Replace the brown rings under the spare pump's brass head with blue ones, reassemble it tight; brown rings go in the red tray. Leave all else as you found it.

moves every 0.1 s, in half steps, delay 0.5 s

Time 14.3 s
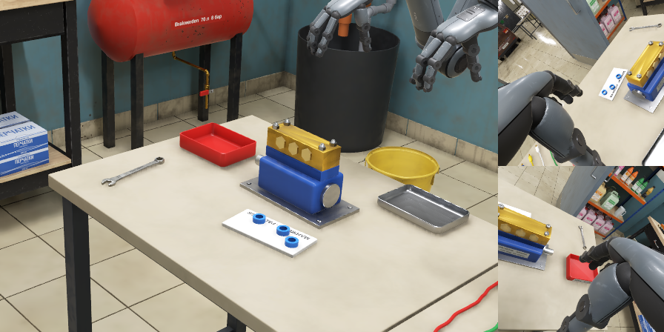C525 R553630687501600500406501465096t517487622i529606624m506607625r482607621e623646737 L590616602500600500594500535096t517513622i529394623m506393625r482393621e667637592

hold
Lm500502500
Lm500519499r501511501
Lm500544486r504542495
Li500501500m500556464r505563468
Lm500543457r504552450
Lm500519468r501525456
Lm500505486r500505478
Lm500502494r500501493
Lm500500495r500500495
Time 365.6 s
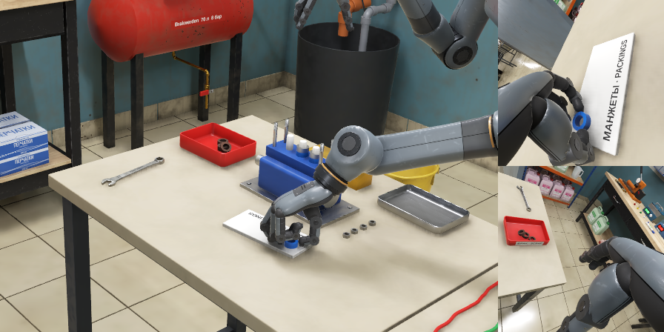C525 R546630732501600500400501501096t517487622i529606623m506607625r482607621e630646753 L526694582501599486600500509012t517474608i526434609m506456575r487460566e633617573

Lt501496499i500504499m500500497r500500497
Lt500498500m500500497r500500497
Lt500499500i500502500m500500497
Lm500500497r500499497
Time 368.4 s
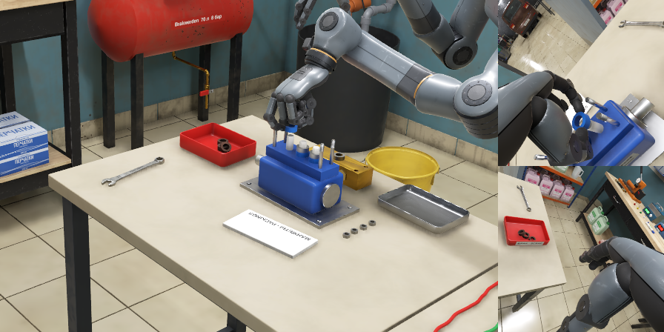C525 R546630732501600500400501501096t517487622i529606623m506607625r482607621e630646753 L525661640508599489582500557010t517472607i525437609m506456564r486457557e607626597

L501508502
L501510502m500501501r500501501
L500510500
L500512500
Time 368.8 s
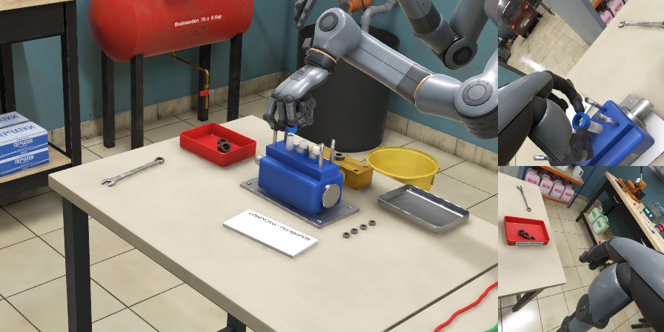C525 R546630732501600500400501501096t517487622i529606623m506607625r482607621e630646753 L525661640508599489582500557010t517473607i525436609m506456567r487458560e607626597

L500514500
L502516499
L503518501
L501520502
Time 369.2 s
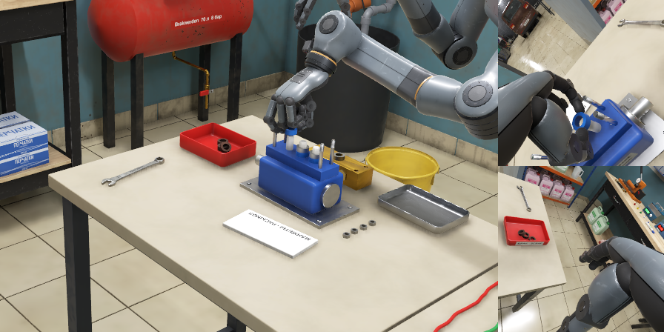C525 R546630732501600500400501501096t517487622i529606623m506607625r482607621e630646753 L526663640508599489582500557010t517473608i525436609m506456568r487458560e608627597

L500518500
L500516500i500502499
L500510500t500499500i500501500
Lt500501500i500499500
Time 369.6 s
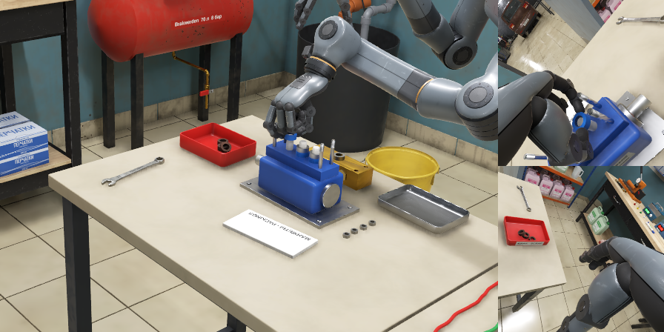C525 R546630732501600500400501501096t517487622i529606623m506607625r482607621e630646753 L526666640508599489582500557010t517473608i525436609m506457568r487459561e609628597

Li500499500
Lt500502500i500498500
Lt500503501i500498500
Lt500505500i500495500m500500501r500500501
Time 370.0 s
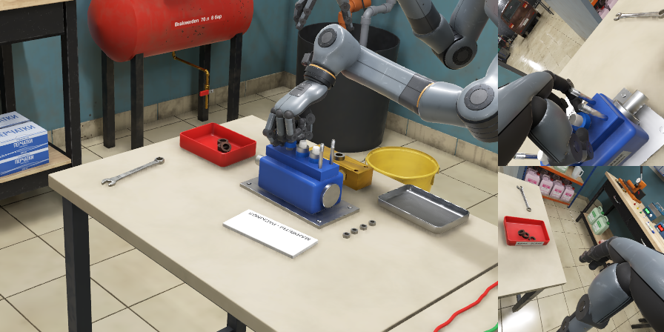C525 R546630732501600500400501501096t517487622i529606623m506607625r482607621e630646753 L526670640508599489582500557010t517473608i525436609m506457568r487459561e609628597

Lt500503500m500500503r500501503
Lr500501504
L500502500m500500504r500500504
Lm500499505r500500503
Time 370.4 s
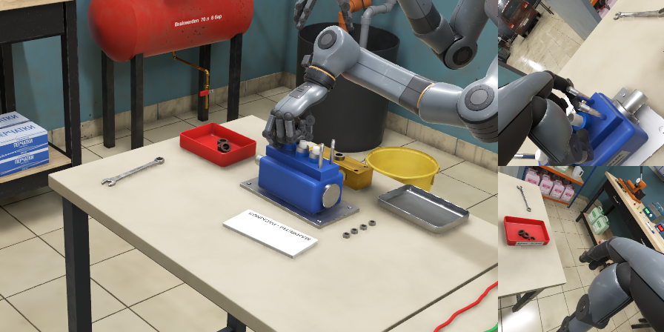C525 R546630732501600500400501501096t517487622i529606623m506607625r482607621e630646753 L526670640508599489582500557012t517474608i526435609m506457568r487459561e610629597

Lm500499505
Lm500499506
Lm500499507
hold
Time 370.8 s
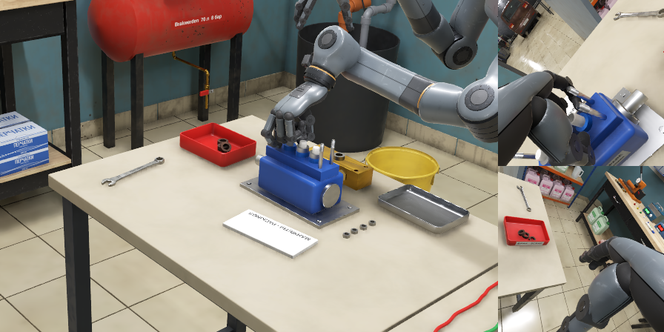C525 R547630732501600500400501501096t517487622i529606623m506607625r482607621e630646753 L526670640507599489582500557018t517478608i526430609m506457570r487460563e610629597

L498504501
L499484503
L500456504
L512432512m500500499e487488498
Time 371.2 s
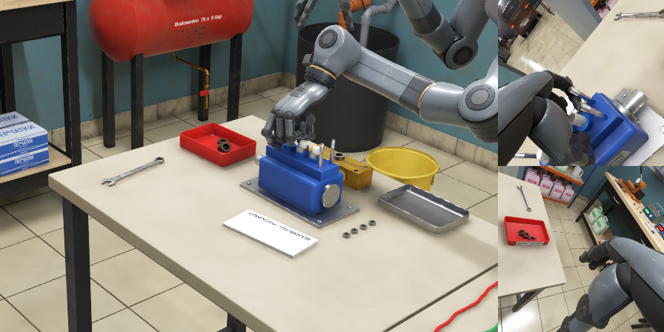C525 R547630732500600500400500501096t517487622i529606623m506607625r482607621e630646753 L526670640507599489582501557019t517478608i526430609m506457573r487460566e610628597

L529426525m500500497e487490501
L551458542m500501496
L567504557
L568542559
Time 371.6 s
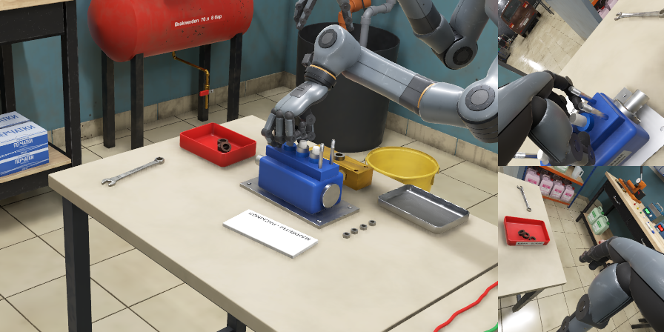C525 R547630732501600500400501501096t517487622i529606623m506607625r482607621e630646753 L526669639508599489582500557019t517478608i526430609m506456578r487460566e609628597

L564564555
L559574551
L558574549e524524521
L549564543e519518519
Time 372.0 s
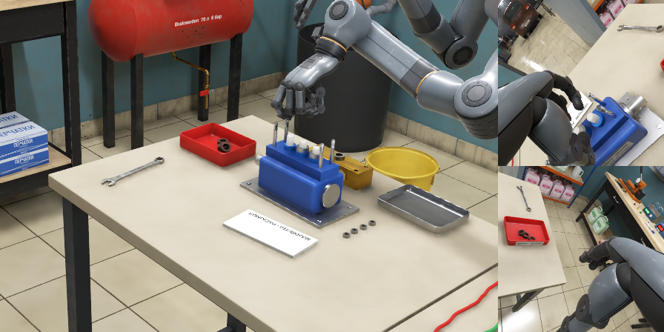C525 R546630732501600500400501501096t517487622i529606623m506607625r482607621e630646753 L532656645507599489582501557019t517478608i526430609m506456576r487460566e608628598

L539554533e517516516
L520538518e512510512
L509528506e508504505
L500516500
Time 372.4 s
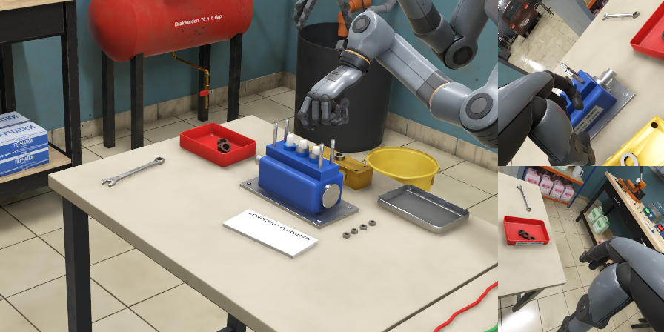C525 R546630732501600500400501501096t517487622i529606623m506607625r482607621e630646753 L546668657507599488582500557019t517478608i526430609m506457575r487460566e614634603

hold
hold
L500498500
hold
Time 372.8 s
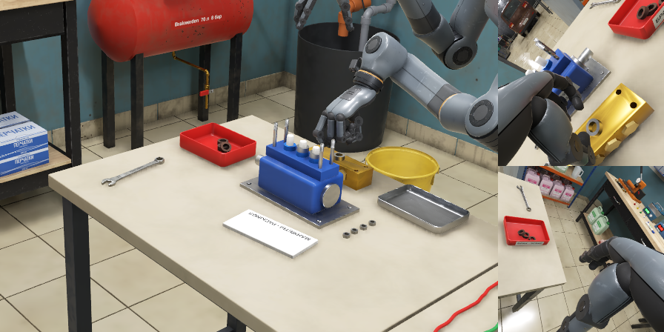C525 R546630732501600500400501501096t517487622i529606623m506607625r482607621e630646753 L554680664507599488582501557019t517478608i526430609m506457575r487460566e617638606

hold
L502502499
L500506500
L500508500
L500508500
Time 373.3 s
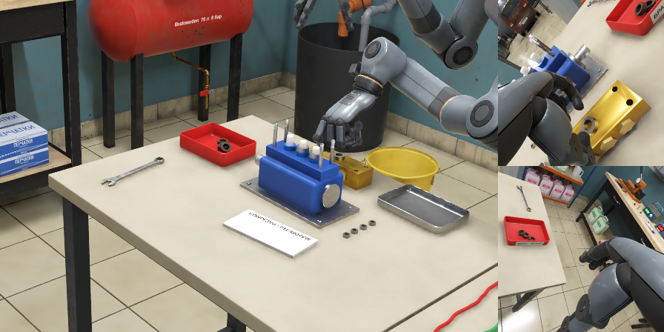C525 R546630732501600500400501501096t517487622i529606623m506607625r482607621e630646753 L554682664508599489582500557019t517478608i526430609m506457575r487460566e618638606

L500508500
L500508500
L500510500
L500510500
L500508500
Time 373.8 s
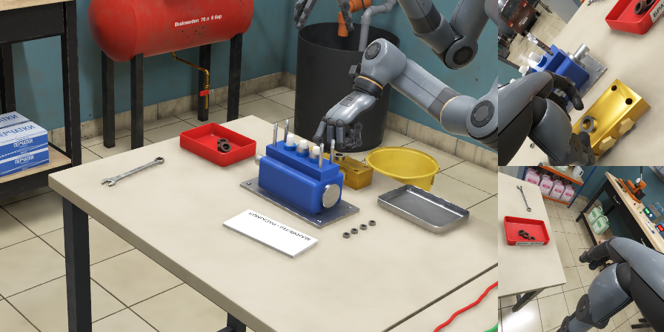C525 R546630732501600500400501501096t517487622i529606623m506607625r482607621e630646753 L554683664508599489582500557019t517478608i526430609m506457575r487460566e618638606

L500508500
L500510500
L500510500
L500498500t501500499
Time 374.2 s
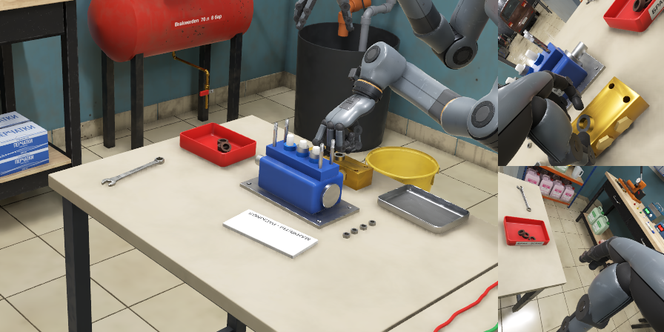C525 R546630732501600500400501501096t517487622i529606623m506607625r482607621e630646753 L554684664508599489582500557019t517478608i526430609m506457575r487460566e618638606

Li500499501
L500500500
hold
hold
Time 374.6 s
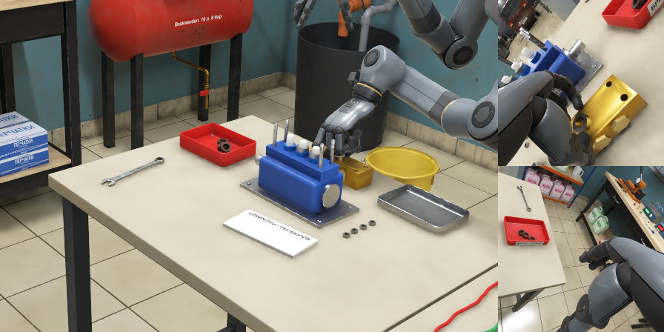C525 R546630732501600500400501501096t517487622i529606623m506607625r482607621e630646753 L554686664507599488582500557018t517478608i526430609m506457575r487460566e619638607

hold
Lt500497500i500503500
Lt500495500i500505500
hold
